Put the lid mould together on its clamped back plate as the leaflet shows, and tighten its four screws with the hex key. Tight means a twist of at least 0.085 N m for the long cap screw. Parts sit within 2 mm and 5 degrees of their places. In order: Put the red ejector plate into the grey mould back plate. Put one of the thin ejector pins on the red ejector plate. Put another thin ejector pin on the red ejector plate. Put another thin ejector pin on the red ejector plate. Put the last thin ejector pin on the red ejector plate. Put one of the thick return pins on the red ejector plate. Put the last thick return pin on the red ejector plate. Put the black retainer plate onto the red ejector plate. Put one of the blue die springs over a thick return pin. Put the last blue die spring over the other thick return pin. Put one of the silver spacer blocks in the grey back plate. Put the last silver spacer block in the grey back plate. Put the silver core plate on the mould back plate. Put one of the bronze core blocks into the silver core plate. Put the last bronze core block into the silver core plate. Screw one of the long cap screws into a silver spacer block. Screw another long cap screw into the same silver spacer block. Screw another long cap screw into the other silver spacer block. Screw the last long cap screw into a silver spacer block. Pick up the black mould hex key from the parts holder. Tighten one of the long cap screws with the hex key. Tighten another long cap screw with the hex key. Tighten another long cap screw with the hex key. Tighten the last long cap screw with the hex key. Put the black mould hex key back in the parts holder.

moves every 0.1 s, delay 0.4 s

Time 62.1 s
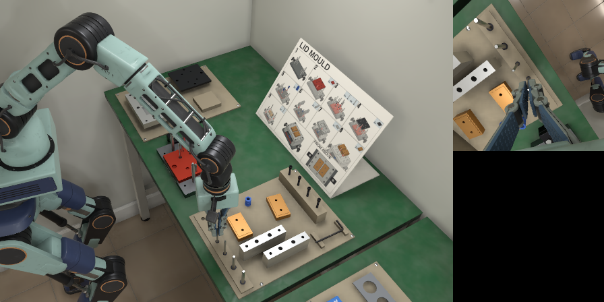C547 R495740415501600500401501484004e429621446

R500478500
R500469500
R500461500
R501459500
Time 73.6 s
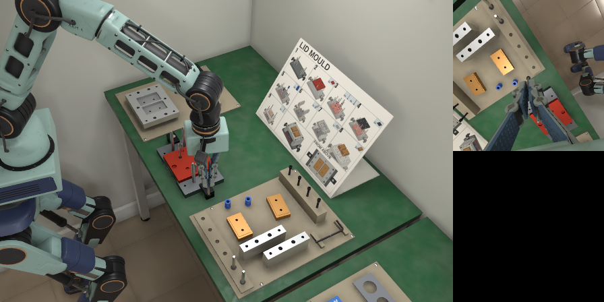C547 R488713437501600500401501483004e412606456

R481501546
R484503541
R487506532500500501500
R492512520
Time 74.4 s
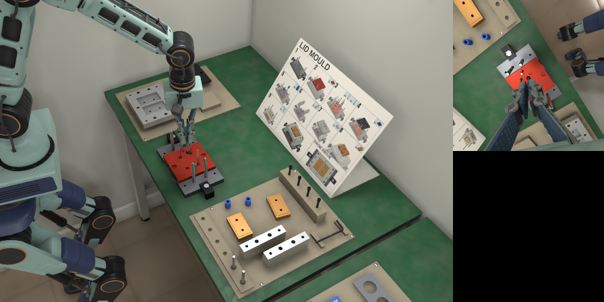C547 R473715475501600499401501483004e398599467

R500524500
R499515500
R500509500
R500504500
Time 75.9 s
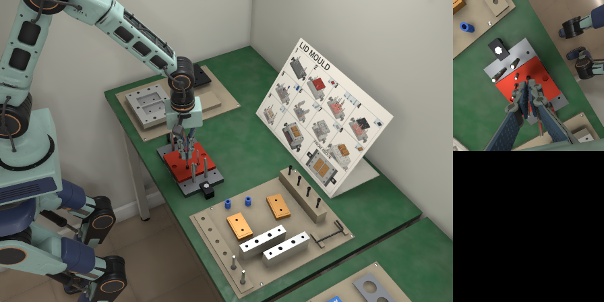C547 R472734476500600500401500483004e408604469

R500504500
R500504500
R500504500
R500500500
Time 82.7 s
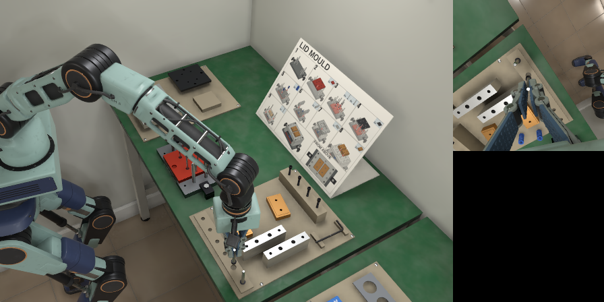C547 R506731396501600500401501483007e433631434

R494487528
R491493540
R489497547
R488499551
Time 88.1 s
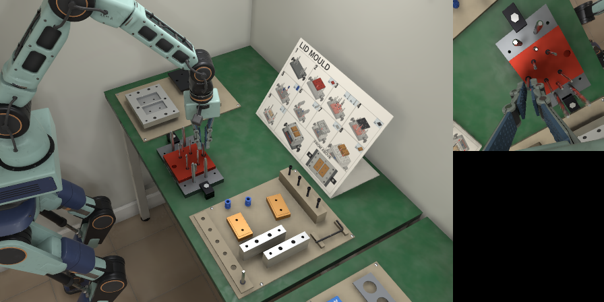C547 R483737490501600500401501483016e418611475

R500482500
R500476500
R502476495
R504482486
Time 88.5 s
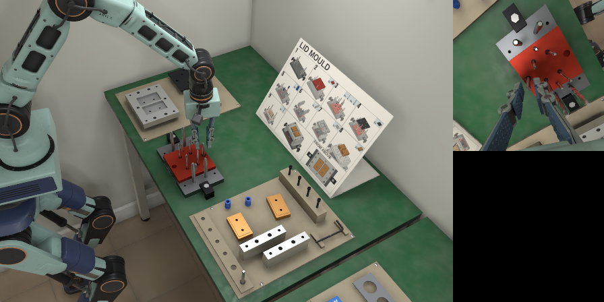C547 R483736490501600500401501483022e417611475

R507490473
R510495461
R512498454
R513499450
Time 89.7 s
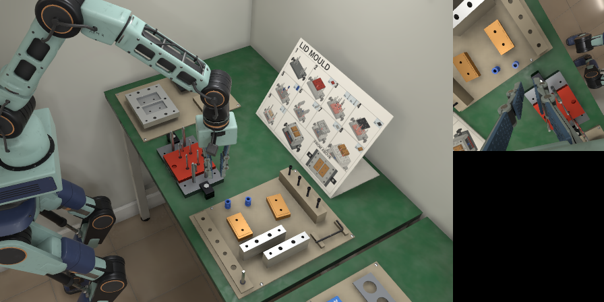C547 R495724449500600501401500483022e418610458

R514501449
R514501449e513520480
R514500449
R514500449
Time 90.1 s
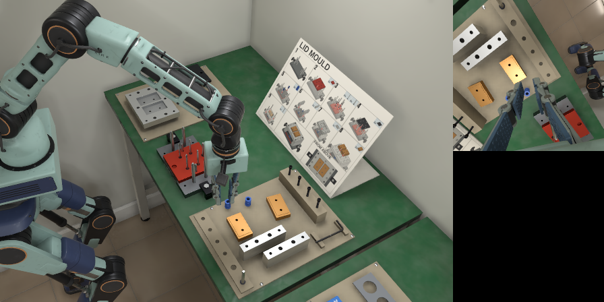C547 R501724426500600500401500483022e423616448

R512504452
R511509457499500499500
R509515469
R505520481
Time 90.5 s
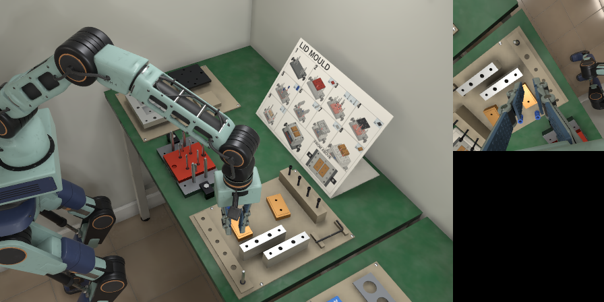C547 R507724404500600500401500483022e430625438

R503519492
R501513497
R500507500
hold
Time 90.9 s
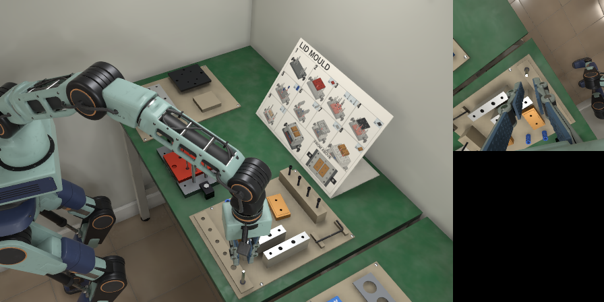C547 R511729387500600500401500483022e435638428

hold
hold
R500504500
R500508500
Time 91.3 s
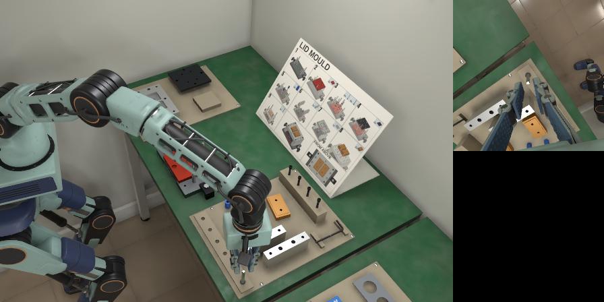C547 R511734386501600500401501483022e436642426

R500514500
R500517500
R500514500
R500508500
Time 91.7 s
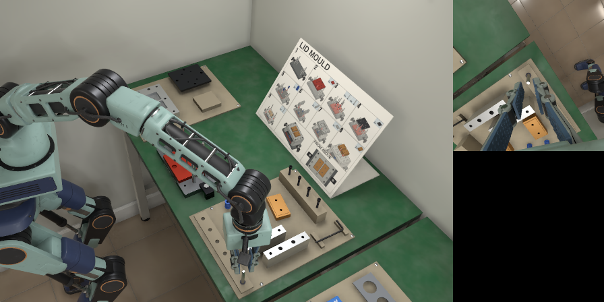C547 R512735386501600499401501483022e436641427

R500503500
hold
hold
R500500500500500500478
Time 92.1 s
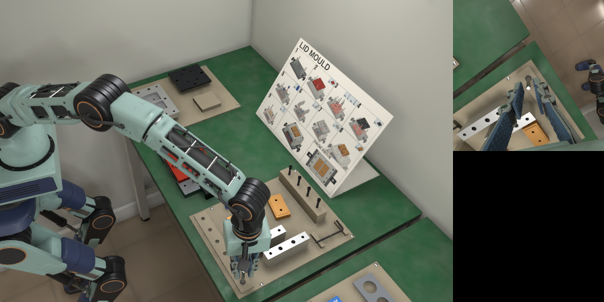C547 R512741386501600500401501483022e437644426

hold
hold
hold
hold
hold
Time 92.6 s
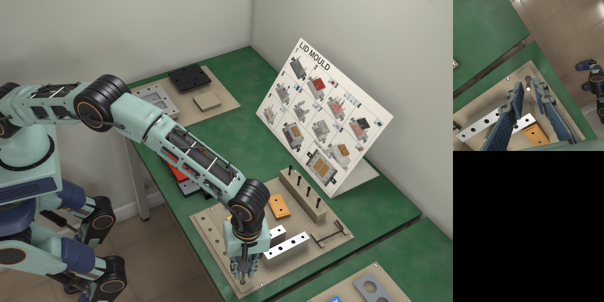C547 R512741386501600500401501483021e438644426

hold
R500495500
R500488500
R500478500
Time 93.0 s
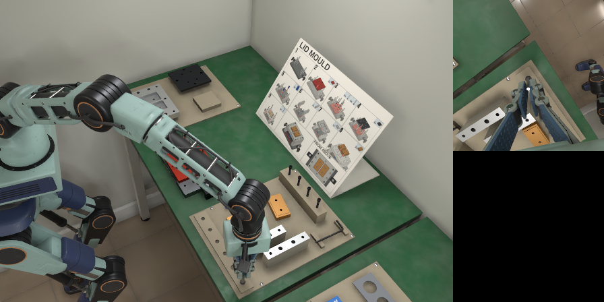C547 R512741386501600500401501483007e438644426

R500469500
R500461500
R501458500
R499464502
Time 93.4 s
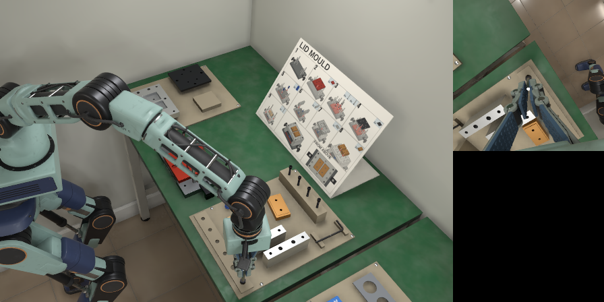C547 R512738386501600499401501483007e437643426

R497472506
R490483518
R484490531
R478494541
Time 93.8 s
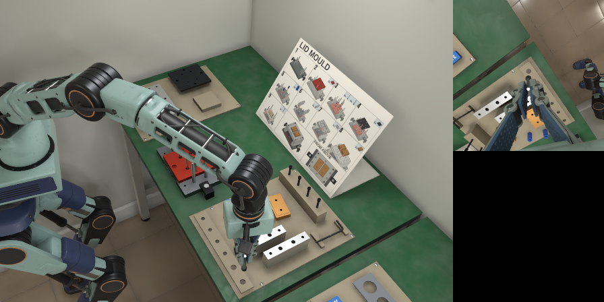C547 R512721386501600499401501483007e435638427

R475497546
R474499548e479469529
R474499549
R474499549
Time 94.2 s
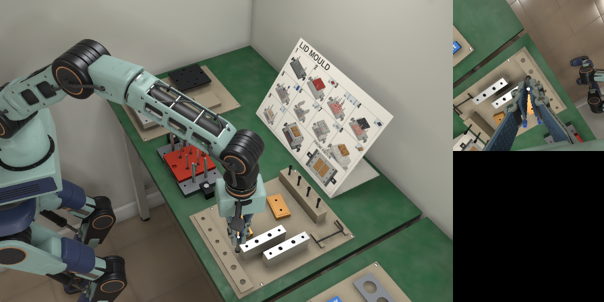C547 R506714396501600499401501483007e430628432

R474500547
R474500548
R474499548
R474499549
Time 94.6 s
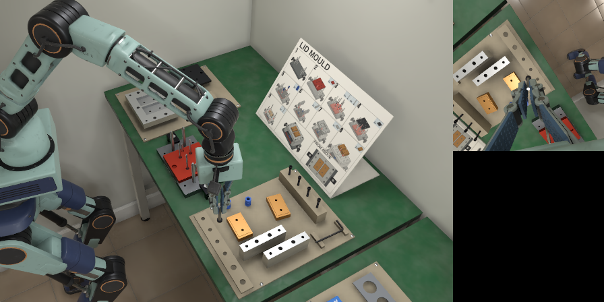C547 R495714417502600499401502483007e419613444

R474500548
R474500548
R474500548501500501500
R475500548
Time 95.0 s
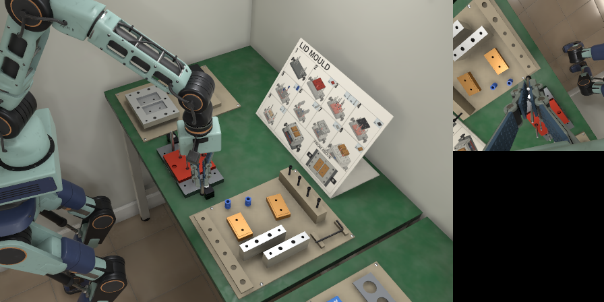C547 R484714438502600499401502483007e408604454

R476500546
R478502541
R481505534
R487511523
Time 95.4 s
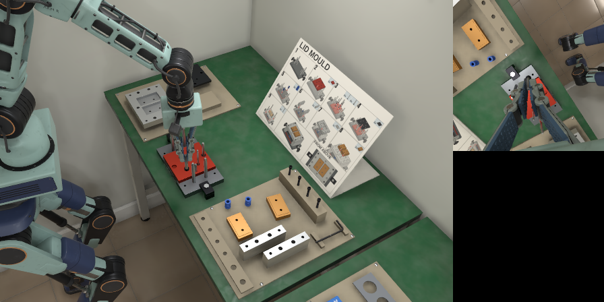C547 R472714459501600500401501483007e398599460

R492517514
R497527506
R499533501
R500532500
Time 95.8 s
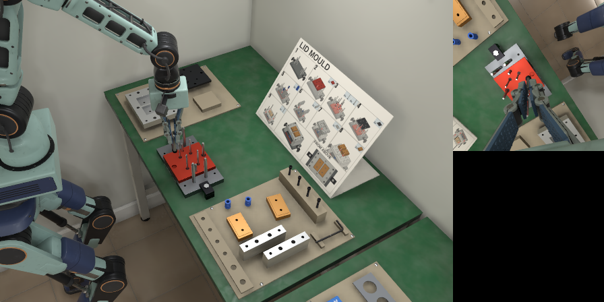C547 R463716476501600500401501483007e391596465

R500526499
R500517500
R500511500
hold
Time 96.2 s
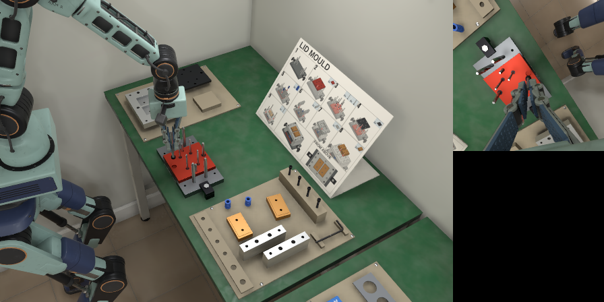C547 R462728478500600500401500483007e397598466

hold
hold
hold
hold
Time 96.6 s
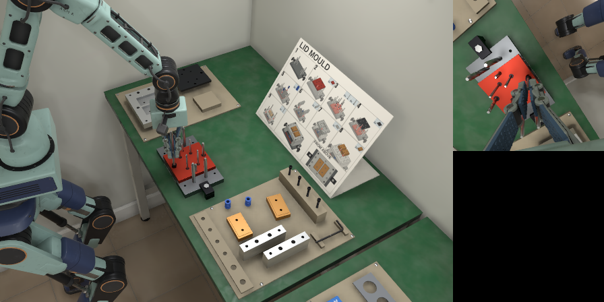C547 R462735478501600500401501483007e403601467

R500500499
R500501499
R500502499
R500503500
R500503500
R500503500
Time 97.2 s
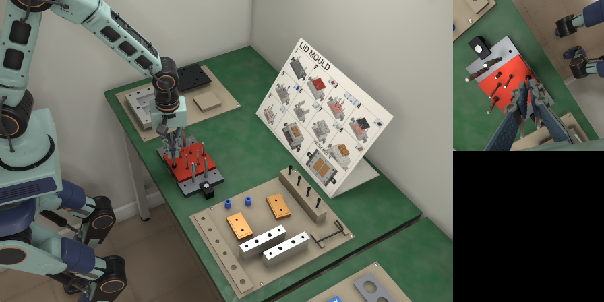C547 R462735478501600500401501483007e403601467

R500504500
R500504500
R500504500
R500500500
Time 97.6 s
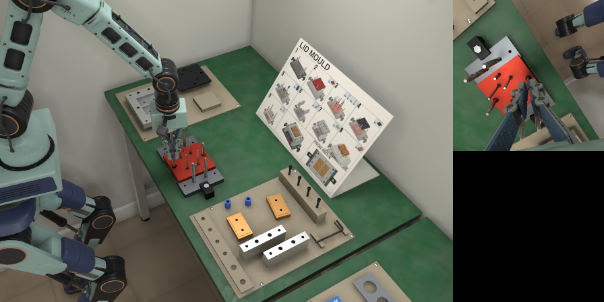C547 R462736478501600500401501483007e403601467

hold
hold
hold
hold
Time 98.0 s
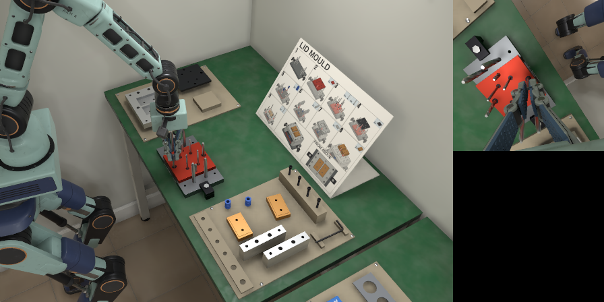C547 R462737478501600500401501483007e404602467

hold
R500500500500500500515
hold
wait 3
R500496500
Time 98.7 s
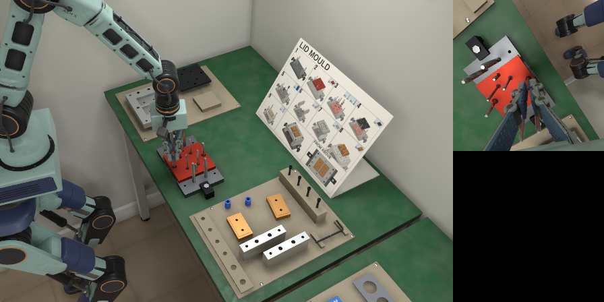C547 R462737478501600500401501483010e404602467

R500490500
R500482500
R500477500
R500479500
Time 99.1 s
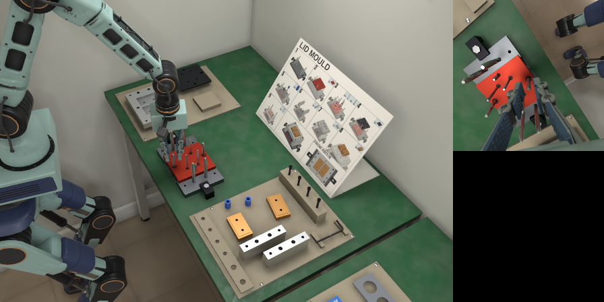C547 R462737478501600500401501483022e404602467

R500485500
R500493500
hold
hold
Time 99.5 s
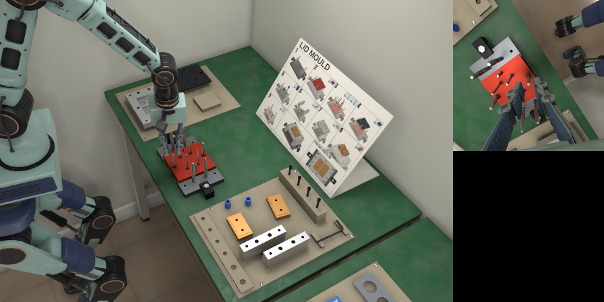C547 R462730478501600500401501483022e399599466

R501500506500500500540
R501500513500500500540
R501500524500499500540
R502500535500498500540
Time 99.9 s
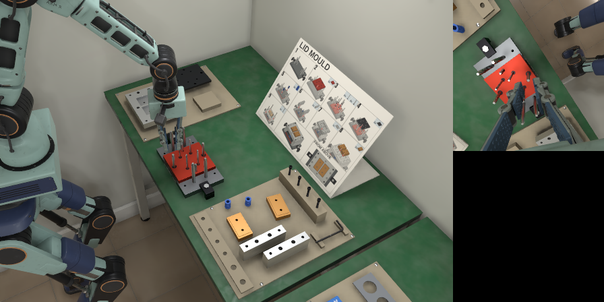C547 R462726478501600500401501483022e396598466

R502500545500497500540
R503501551500496500540
R503501552500495500540
R502501553500495500540
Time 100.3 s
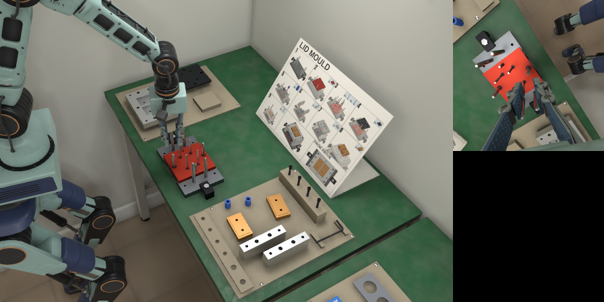C547 R462726484501600500402501483022e397599467

R503500554500495500540
R503500553500495500540
R503501553501495500540
R503501553501494499531
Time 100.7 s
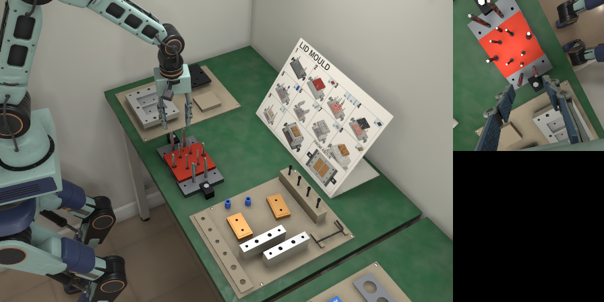C547 R463726505501600500403501477064e402601474

R503500553501494499500
R503500554501495500500
R503501554500495500500
R503501553500495499500
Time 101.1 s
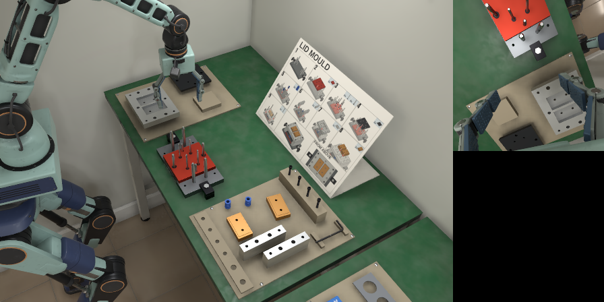C547 R464726528500600500405500470121e407606484

R502501553501495499500
R502501552501495500500
R503503552501495500500
R503505550501495499500
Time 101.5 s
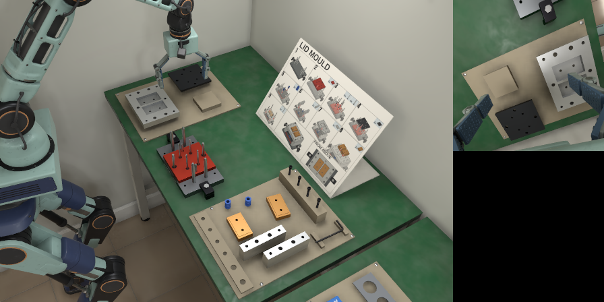C547 R465726552500600499408500462138e413615496

R502511541501496499500
R501519529501497499500
R501529516
R501535506
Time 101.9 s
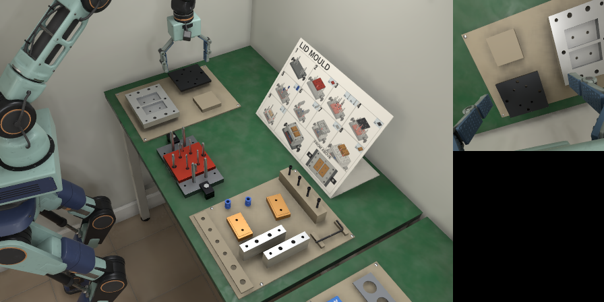C547 R466727575500600500411500455138e417627509

R501533500
R500527499
R500519500500499500500
R500512500
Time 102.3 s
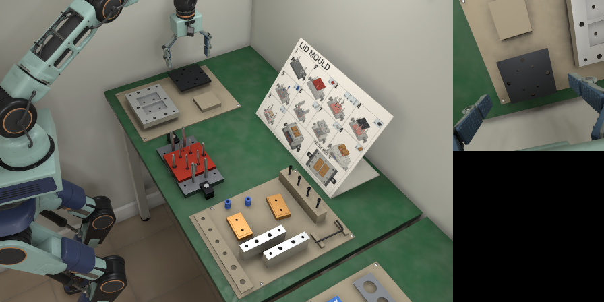C547 R466735589500600500413500451138e419640519

R500505500
hold
R500500500
hold
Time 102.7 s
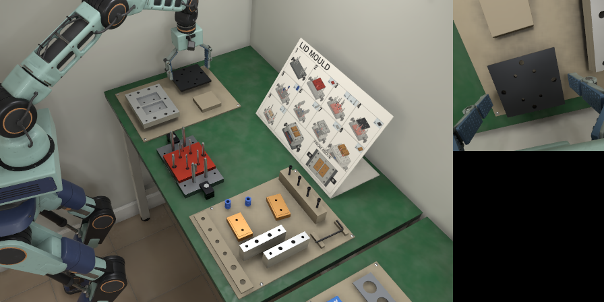C547 R466747589501600500413500451138e421645521

R500501500
R500503500501501500500
R500506500
R500507500
R500507500
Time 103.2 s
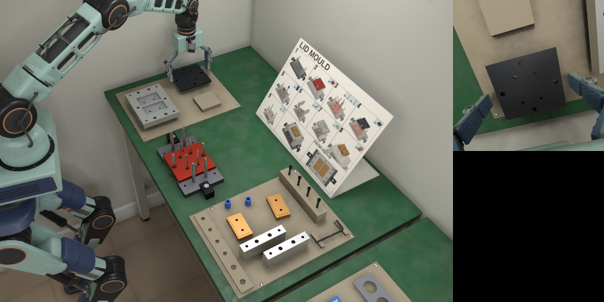C547 R466748589501600500413501450138e421645521

R500504500
hold
hold
hold
